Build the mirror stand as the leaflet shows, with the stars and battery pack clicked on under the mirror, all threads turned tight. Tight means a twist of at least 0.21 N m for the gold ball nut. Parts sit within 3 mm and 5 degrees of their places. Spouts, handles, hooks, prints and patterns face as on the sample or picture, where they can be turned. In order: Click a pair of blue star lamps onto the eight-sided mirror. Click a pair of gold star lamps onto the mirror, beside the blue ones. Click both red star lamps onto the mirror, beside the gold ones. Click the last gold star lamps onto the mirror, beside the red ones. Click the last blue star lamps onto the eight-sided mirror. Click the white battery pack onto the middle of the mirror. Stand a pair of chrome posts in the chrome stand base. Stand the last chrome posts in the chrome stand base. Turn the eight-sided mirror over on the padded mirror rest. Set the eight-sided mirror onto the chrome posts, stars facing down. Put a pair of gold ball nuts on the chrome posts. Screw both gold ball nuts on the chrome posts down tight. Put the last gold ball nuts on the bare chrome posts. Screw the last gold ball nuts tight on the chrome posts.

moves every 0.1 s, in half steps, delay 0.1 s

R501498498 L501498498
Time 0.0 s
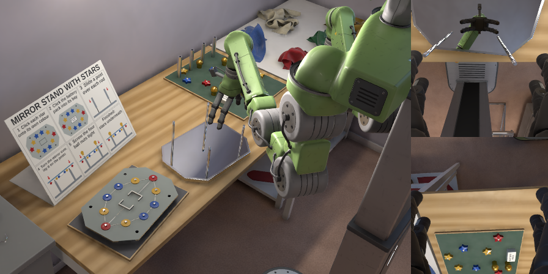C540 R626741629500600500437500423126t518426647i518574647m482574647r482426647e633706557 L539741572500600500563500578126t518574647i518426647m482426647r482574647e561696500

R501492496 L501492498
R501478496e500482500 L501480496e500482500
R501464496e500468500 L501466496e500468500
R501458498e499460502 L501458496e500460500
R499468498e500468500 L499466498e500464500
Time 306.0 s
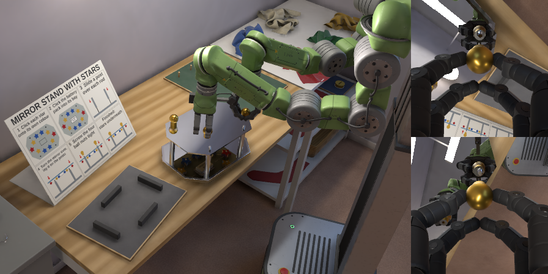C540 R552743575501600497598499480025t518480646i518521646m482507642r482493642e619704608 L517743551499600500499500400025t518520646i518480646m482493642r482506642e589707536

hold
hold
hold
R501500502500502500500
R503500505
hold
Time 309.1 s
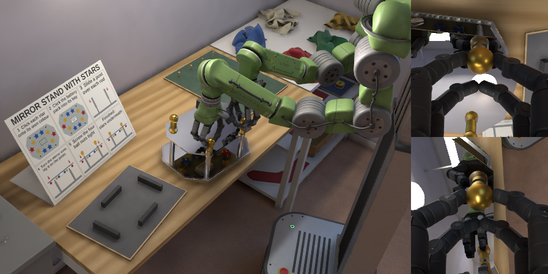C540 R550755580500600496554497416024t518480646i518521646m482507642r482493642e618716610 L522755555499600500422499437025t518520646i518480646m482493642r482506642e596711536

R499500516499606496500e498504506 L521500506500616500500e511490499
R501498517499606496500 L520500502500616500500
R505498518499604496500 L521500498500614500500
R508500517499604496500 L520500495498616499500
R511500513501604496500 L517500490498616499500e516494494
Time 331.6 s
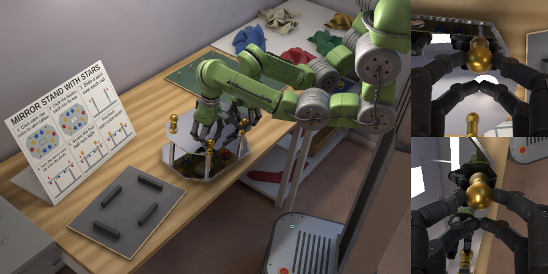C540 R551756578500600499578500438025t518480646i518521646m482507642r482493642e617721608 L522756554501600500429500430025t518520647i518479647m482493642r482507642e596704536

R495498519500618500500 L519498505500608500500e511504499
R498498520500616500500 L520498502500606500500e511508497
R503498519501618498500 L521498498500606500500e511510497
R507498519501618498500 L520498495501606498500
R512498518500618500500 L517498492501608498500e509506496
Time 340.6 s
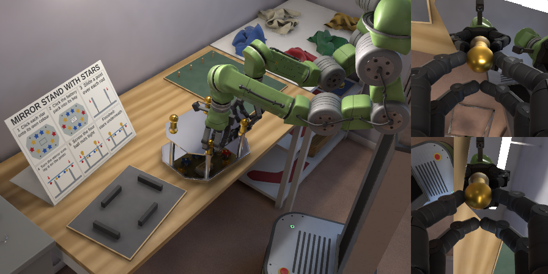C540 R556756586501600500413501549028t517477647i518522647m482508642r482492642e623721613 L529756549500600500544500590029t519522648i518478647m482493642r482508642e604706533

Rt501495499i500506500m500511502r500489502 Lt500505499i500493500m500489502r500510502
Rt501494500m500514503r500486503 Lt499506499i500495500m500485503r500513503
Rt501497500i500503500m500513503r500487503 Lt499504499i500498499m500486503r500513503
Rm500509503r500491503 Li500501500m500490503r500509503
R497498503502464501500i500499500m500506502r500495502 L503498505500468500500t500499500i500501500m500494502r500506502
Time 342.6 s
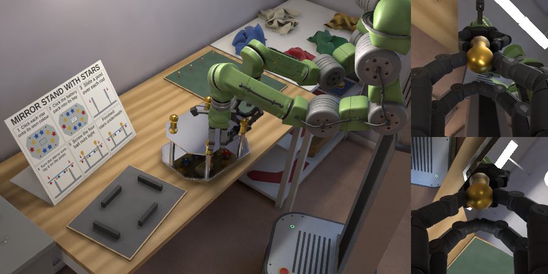C540 R555756587500600500400500509022t517481645i518520646m482505640r482496640e623720613 L530756551500600500507500600023t518519645i518480646m482495640r482503640e603708534

R509494498500558500500 L498494491499556502500
R509494498499558502500 L498494491500558500500
R507494498499546502500 L498492493500546500500
R504494499500528500500 L499494498499528502500
R504494501500514500500e504484501 L500494500499514502500e500500500
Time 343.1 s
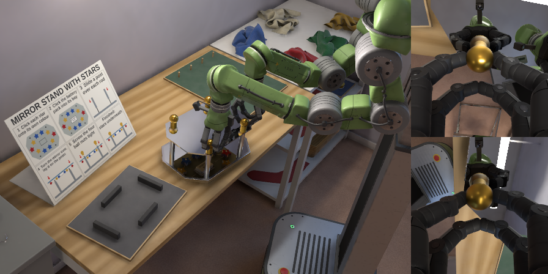C540 R557756586500600501416500554022t516481645i518520646m482505640r482496640e624721612 L529756549501600500553500585023t519519645i518481646m482495640r482504640e603705533

R502492501499508502500
L502494501
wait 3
L502492501
L504490501
Rt502541473i499446456m500461467r500538467
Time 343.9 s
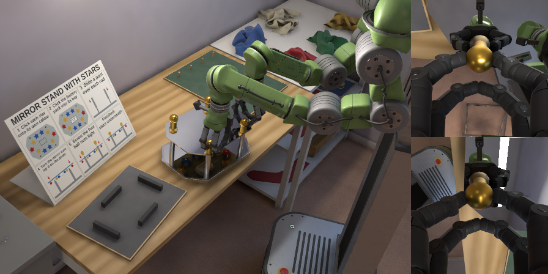C540 R557756586501600501420500559022t517481645i518519646m482505640r482496640e624719613 L529756548501600499557500582023t519519645i518480646m482495640r482504640e603705533

Ri499446456
Ri498446456
Ri498446456
R504498501500500500500i498446456 L504498501500500500500
Ri498446456 Li501555456m500538468
Rt502540474i498445456 Li501555456
Ri498445456 Li501555456
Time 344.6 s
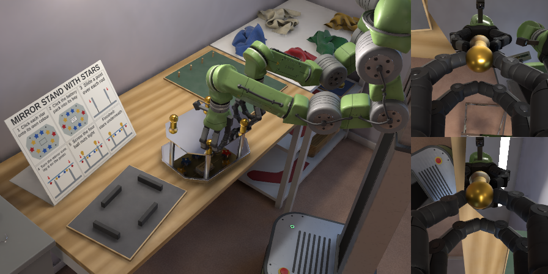C540 R557756586501600501419500559021t518482645i518520646m482505640r482496640e624719613 L529756548501600499556501583023t519519645i518480646m482495640r482504640e603705533

R502498501500500500500i498445456 L502498501500500500500i501555456
Ri498445455 Li501555456
Rm500462467
Rr500537467 Lm500537468r500464468
Rt500537478i500448462m500466472r500533471 Lt499462477i500552462m500533472r500467472
Rt500518493i500472488m500484490r500516490 Lt499481492i500528488m500516490r500485490
Rt500499500i500499500m500503500r500497500 Lt500501500i500501500m500497500r500503500
Ri500501500m500505500r500495500 Lt500501500i500499500m500495500r500505500
Rt500499499m500505500r500495500 Lt500501500i500499500m500495500r500505500
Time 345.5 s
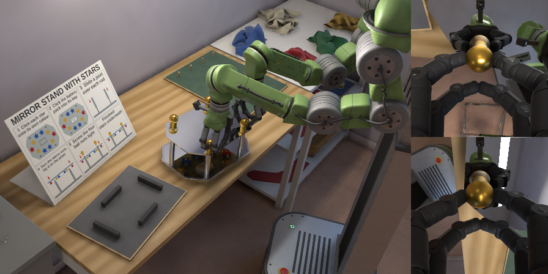C540 R557756586501600501419501559025t518480646i518521647m482507641r482494641e624719613 L529756549501600499555501583026t519521646i518479646m482493641r482506640e603705533

Rt500499499i500501499m500504500r500496500 Lt500501500i500499500m500496501r500504501
Rt500497500i500503500m500504501r500496501 Lt500503500i500498500m500496501r500504501
Rt500493501i500506500m500513504r500486504 Lt500507500i500495500m500487504r500514504
Rt500493501m500514504r500485504 Lt499507500m500486504r500515505
Rt500496501i500503500m500513504r500486504 Lt499503501i500497500m500487504r500514505
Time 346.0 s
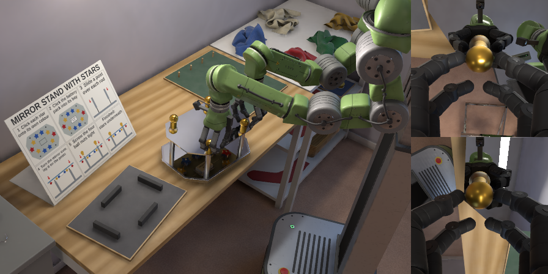C540 R557756586501600501419500559037t519473646i518527646m482519644r482481644e624719613 L529756548501600499556500583038t519527646i518474647m482480644r482519643e603705533

Rt500501501m500508503 Lt499499501r500508503
Rr500496502 Lr500505501
Rt500501500 Lt500499500m500498501r500502501
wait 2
Rm500499500 Lm500501500
Lm500501500
L502502501501504502500
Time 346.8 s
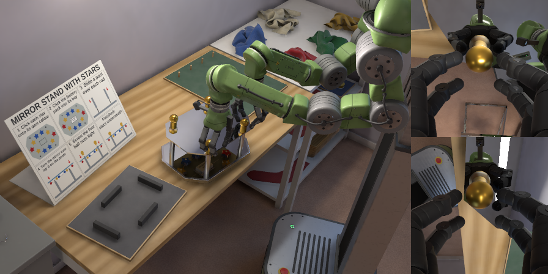C540 R557756586501600501419501559038t519473646i518527646m482527647r482473647e624719613 L529756548501600499556500583038t518527647i518473647m482473646r482527647e603705533

hold
hold
Rt500499500i500501500m500501500r500499500 Lt500501500m500499500
R500492500499502502500t500498500i500502500m500502500r500498500 L502490501t500502500i500498500m500498500r500502500
R500484500 L502482501
R500472500m500502500r500499500 L504472501
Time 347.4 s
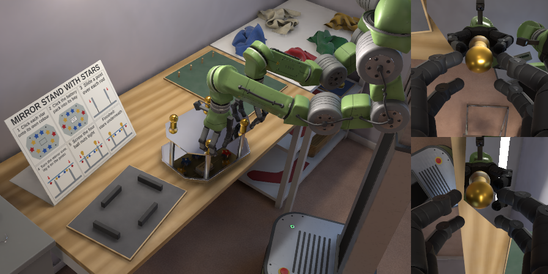C540 R557756586501600501419500559040t519472646i518528646m482527647r482472647e624719613 L529756548500600499557500582039t518528647i518473647m482472646r482527647e603706533

R500462500499498502500 L503462497500498500500
R493442502499488502500 L499446483500488500500
R486426506500474500500t500497500i500503500m500503500r500497500 L491438464500474500500t500503500i500497500m500497500r500503500
R474424509500452500500t500491500i500508500m500509500r500491500 L484448437500452500500t500508500i500492500m500492500r500508500
R464434511500436500500t500487500i500513500m500514500r500486500 L478466417500436500500t500513500i500487500m500486500r500513500
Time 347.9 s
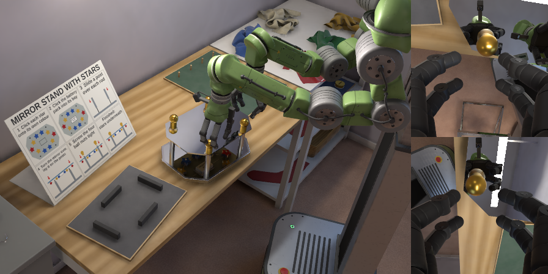C540 R555743586500600500414500552043t519470646i518530646m482529647r482471647e622709612 L528745545500600500549500587043t518529647i518471647m482471646r482529647e602700532

R459442511500432500500 L477478412500432500500t500511500
R464452511500438500500t500494500m500507500r500493500 L479482419500440500500i500492500
R475464507500454500500e480452498 L485486442498456499500e477508485
R486476506502472501500 L493490465498472501500
R496488505499488502500 L500494485498486501500r500501500
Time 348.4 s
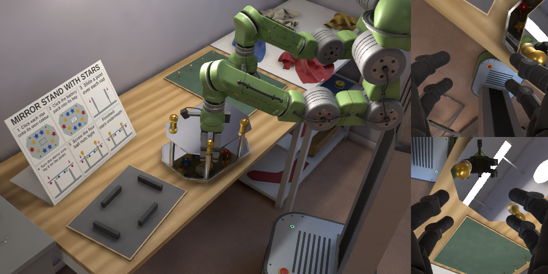C540 R545729589500600500400500497068t519458646i518542646m482542647r482458647e614691611 L522738523500600500495500600069t518542647i518457647m482457647r482542647e595699527

R503496503499496502500
hold
hold
hold
hold
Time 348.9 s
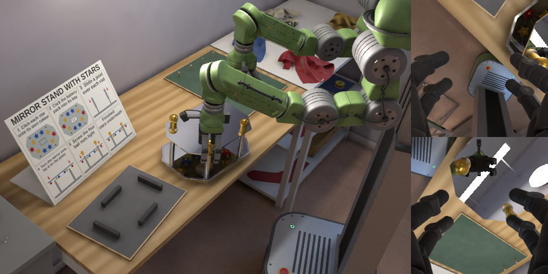C540 R545728589500600500400500494068t519457647i518542646m482543647r482457647e614691612 L522738522500600499491501600070t518542647i518457647m482457646r482542647e595699527

hold
L502498501
hold
hold
hold
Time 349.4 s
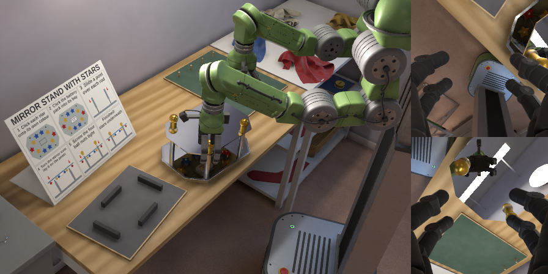C540 R545728589500600500400500494068t519457647i518542646m482543647r482457647e614691612 L522738522500600499491501600070t518542647i518457647m482457646r482542647e595699527

hold
hold
hold
hold
hold
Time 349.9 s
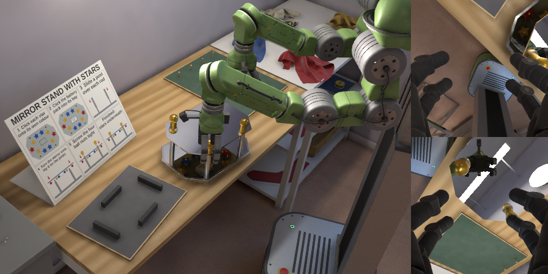C540 R545728589500600500400500494068t519457647i518542646m482543647r482457647e614691612 L522738522500600499491501600070t518542647i518457647m482457646r482542647e595699527

done
